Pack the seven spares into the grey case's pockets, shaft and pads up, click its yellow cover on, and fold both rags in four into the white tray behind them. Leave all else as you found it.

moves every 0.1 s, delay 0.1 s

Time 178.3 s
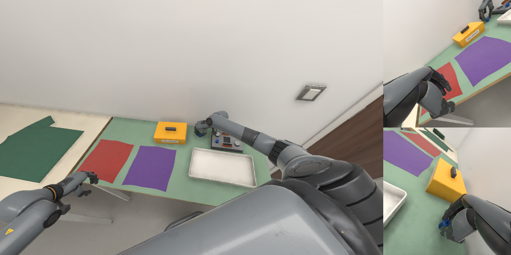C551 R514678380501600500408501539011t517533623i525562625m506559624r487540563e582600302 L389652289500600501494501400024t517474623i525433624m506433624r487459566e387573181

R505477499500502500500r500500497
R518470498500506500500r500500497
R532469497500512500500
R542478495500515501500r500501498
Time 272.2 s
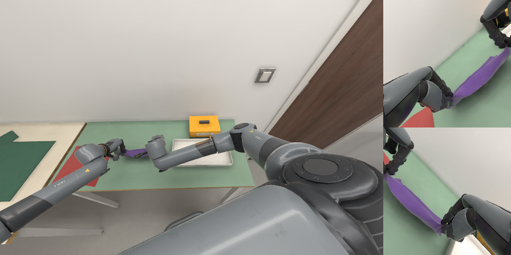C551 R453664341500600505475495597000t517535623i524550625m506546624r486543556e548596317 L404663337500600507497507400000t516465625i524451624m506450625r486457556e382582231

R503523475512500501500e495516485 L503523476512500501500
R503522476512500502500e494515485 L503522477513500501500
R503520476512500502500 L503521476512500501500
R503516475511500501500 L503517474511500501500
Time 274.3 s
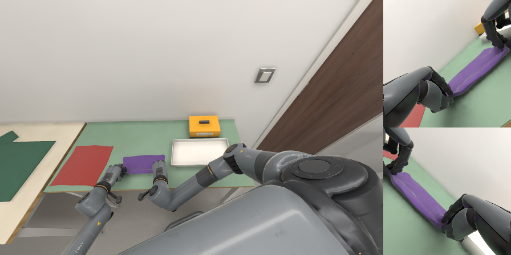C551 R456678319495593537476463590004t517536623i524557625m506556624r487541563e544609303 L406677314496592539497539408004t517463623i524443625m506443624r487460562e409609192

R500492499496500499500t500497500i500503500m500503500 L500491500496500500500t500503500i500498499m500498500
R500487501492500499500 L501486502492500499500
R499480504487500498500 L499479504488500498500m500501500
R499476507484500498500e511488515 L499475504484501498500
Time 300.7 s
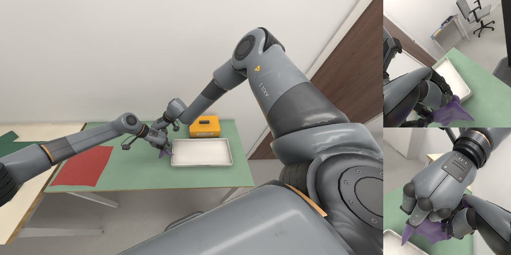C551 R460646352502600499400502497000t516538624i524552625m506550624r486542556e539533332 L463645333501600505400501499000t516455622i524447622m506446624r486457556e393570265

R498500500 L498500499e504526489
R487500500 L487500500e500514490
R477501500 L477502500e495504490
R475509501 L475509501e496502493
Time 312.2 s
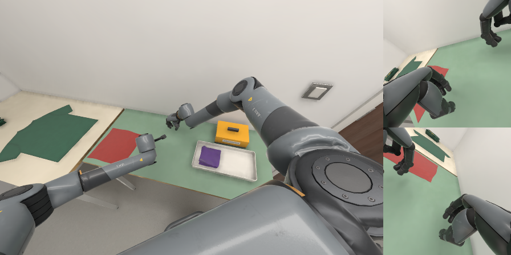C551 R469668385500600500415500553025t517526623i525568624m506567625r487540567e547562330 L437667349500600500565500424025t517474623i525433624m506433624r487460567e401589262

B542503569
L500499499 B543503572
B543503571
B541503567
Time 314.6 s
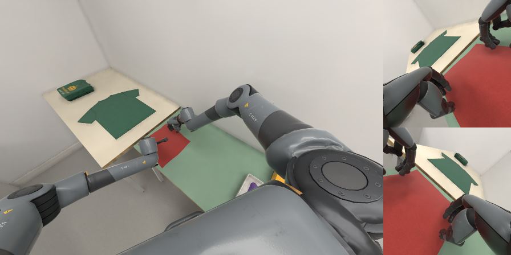C551 R471675385501600499415501553025t517526623i525568624m506567625r487540567e544567331 L439673349502600501564499423025t517474623i525433624m506433624r487460567e403591261

R500500500
R500501500 L500501500
R500507502 L500508502
R500512503500501499500 L500515503500501500500
R500514502 L500516502
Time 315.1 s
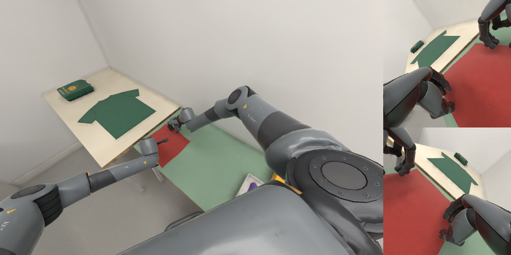C551 R471677385501600499416502554025t517526623i525568624m506567625r487540567e543568331 L439675349502600500564499423025t517474623i525433624m506433624r487460567e404592261

R500512501 L500512500
R501509500 L500509499
R500507500 L501507500
R500505500 L500505500
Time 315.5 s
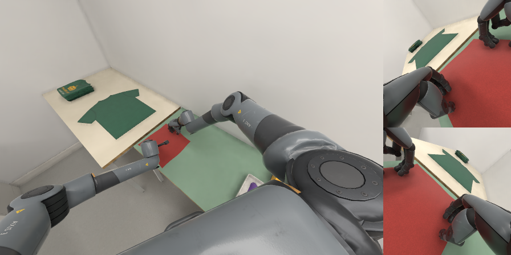C551 R471681386502600499416502554025t517526623i525568624m506567625r487540567e539572329 L440681350502600501563499422025t517474623i525433624m506433624r487460567e407594261

R500505499 L500505499
L500506499t500500501m500499501
Ri500500501
Rm500501501
hold
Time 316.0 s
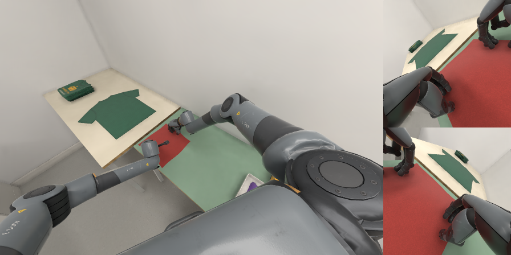C551 R471682386501600499416501554025t517526623i525567625m506567624r487540567e538574329 L440681351502600501563500422024t516473624i525433624m506433624r487460567e407595262

Rt500503500i500498500m500498500 Lt501497500i500502500m500502500
Rt500505500i499495500m500495500 L499505500t501495500i500504500m500505500e500498502
Ri499495500 Li500504500
R501506499t500504500i499495500m500495500 L498504500t500495500i500504500m500505500
Rt500504500i500496500m500496500 Lt500495500i500504500m500505500
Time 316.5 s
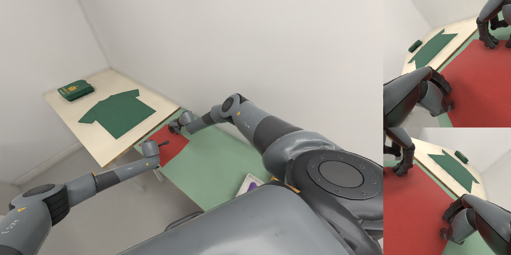C551 R470682386501600499416501554017t517529623i525563625m506563624r487540567e538574329 L440681350502600501563499422018t517471624i525436624m506437624r487460567e407594263

Li500504500
R501505500t500497500i500505500m500505500 Lt501496498i500501499m500501499
R501501500t501491500i501512500m500512500 L499500500t501499499i500498500m500497500
R501497500t501489500i501513500m500513500 L499496501t500505500i501494500m500493500
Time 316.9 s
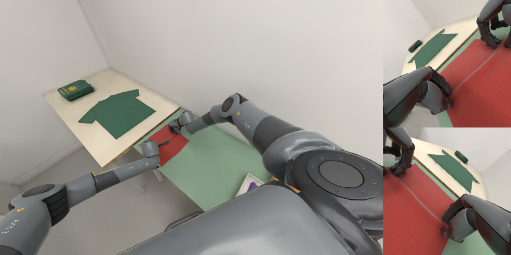C551 R470682386501600499416501554012t516532623i525560625m506560624r487540567e538574329 L440681350502600501563499422009t517466623i525440624m506441624r487460567e407594263

R501496500t500491500i501510499m500510500 L499494501t500510501i501492501m500491501
R500496499t500498500i500502500m500502500 L500495500
Rt500502500i500498500m500497500
R500500500 L500501500
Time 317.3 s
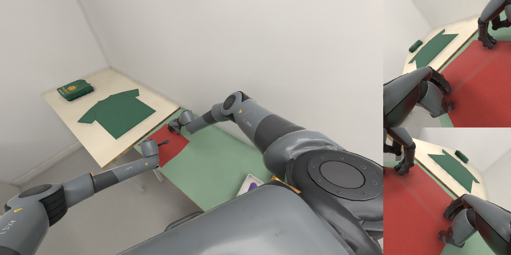C551 R471681385502600498416502554035t517522623i526573624m506573624r487540567e540572329 L440679350502600500563499422025t517473624i525432625m506432625r487460567e406593262

R500506500i500497500 L500506500
R500510500t500502500i500499500m500498500 L500509500t500496500i500504500m500503500
R500508500t500504500i500496500m500496500 L500507500t500494500i499506500m500506500
L500506499t500494500i499506500
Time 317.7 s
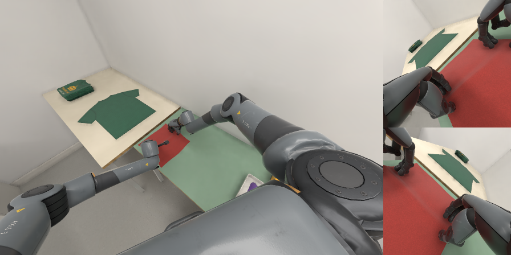C551 R471682386501600499416502554028t517524623i525569624m506568624r487540567e539573329 L439681350501600501563500422026t517475624i525433625m506432625r487460567e407594262

Rt500504500i500497500m500496500 L500505500t500495500i499506500m500505500
R501506500t500504500i500496500m500496500 Lt500495500i499506500m500505500
Rm500496500 Lt500495500i499506500m500505500
Rt500504500i500496500m500496500 L499504499t500495500i499507500m500505500
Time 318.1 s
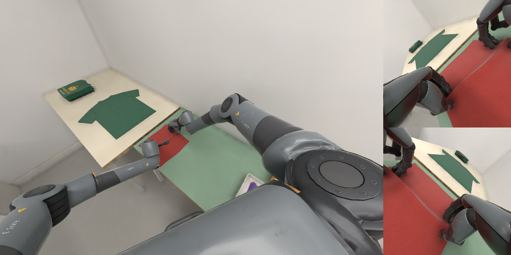C551 R471682386501600499416502554021t517527623i525566624m506564624r487540567e538574329 L440681351501600501563500422012t517468624i525440625m506439625r487460567e407595263

Rt500504500i500496500m500496500 Lt500495500i499507500m500505500
Rt500505500i500496500m500496500 Lt500495500i499508499m500505500
Rt500505500i500496500m500496500 Lt500494500i499508498m500505500
Rt501505500i500496500m500496500 Lt500493500m500506500
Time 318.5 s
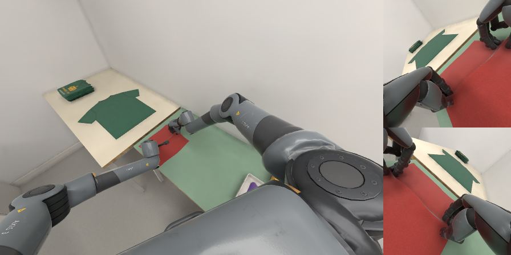C551 R470682386501600499416502554013t516531624i525561624m506559624r487540567e538573329 L440680351502600501563500422001t517463624i524446626m506445625r487460567e407594263

Rt501505500i500496500m500496500 L499505499t500498499i500504499m500504499
Rt501505500i500495500m500496500 Lt502484494i499511496m500507496r500499499
Rt500505500i500495500m500496500 Lt503473489i499517493m500513493r500500497
R501506500t500506500i500495500m500496500 Lt505464484i498521491m500516491
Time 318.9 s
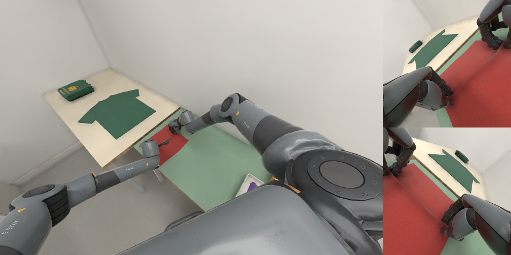C551 R471682386501600499416502554004t517535624i524556625m506554624r487540567e538573329 L440680351501600501563500422000t516464625i524447626m506447625r487460566e407594263

Rt500506500i499495500m500496501 Lr500500497
Rt500501499i499494499m500495500 Lr500500497
Rt501509497m500496498 Lr500500497
Rt503522492i499489496m500492495r500500498 Lr500500497
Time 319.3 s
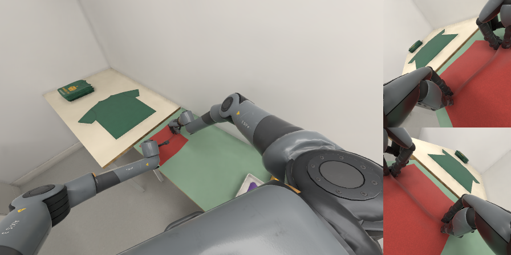C551 R470682386501600499416502554000t516536625i524553626m506551625r487540567e538573329 L440680351502600501563500422000t516463625i524448625m506448625r487460562e407594263

Rt504533486i499484493m500488492r500500497 Lr500500497
Rt505536484i499482492m500486491r500500497
Rr500500497 Lr500499498
R501503501r500500497 L498502500
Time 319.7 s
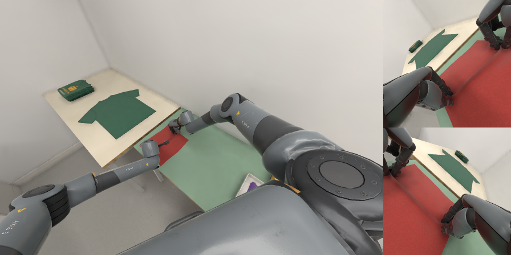C551 R470682386501600499416502554000t516538624i524553626m506550625r487540564e538573329 L440680351502600501563500422000t516463625i524448625m506448625r487460559e407594263

R501493501r500500497 L498492500r500499499
R501479501r500500497 L498479500r500499499
R501462501 L499463499r500499499e484483501
R501452499r500501497 L500454498r500499499e482479502
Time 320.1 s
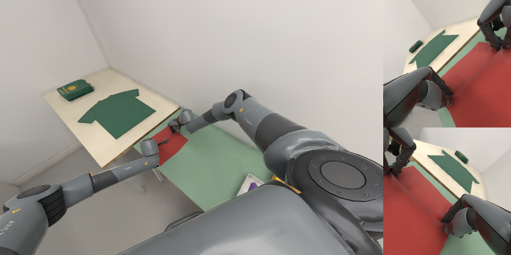C551 R471678385502600498416502554000t516538624i524553626m506550625r487540560e541569330 L440676350502600501563499422000t516463625i524448625m506449625r487459557e405593261

R501449500 L500450499e484479501
R505451502500501500500 L502453503499501500500r500499500e489481503
R517459507500505500500r500501499 L509460514499505500500e497483510
R528469512500509500500 L516470523499509500500e505486516
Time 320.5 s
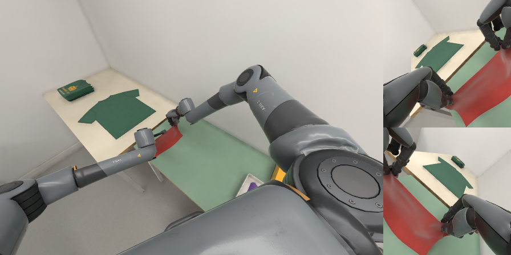C551 R471657386501600499416501555000t516538624i524553626m506550625r487541557e547552334 L440656351502600501563500422000t516463625i524448625m506449625r486457556e398584262

R533484514499511500500r500502499 L521485527499511500500e513491519
R532495513499511500500 L520496527500511501500
R525501509500508499500 L515501521500509500500
R516501506500505499500 L509501514500506500500
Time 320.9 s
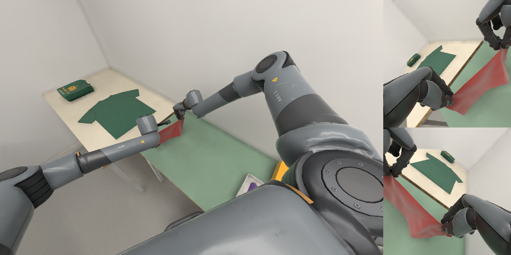C551 R483649391501600499425502566000t516539624i524553626m506550624r486543556e558545333 L447647361501600500550499414000t516463625i524448625m506449625r486457557e402580269

R506500503500503500500 L504501506
R502500500
hold
Rm500486492
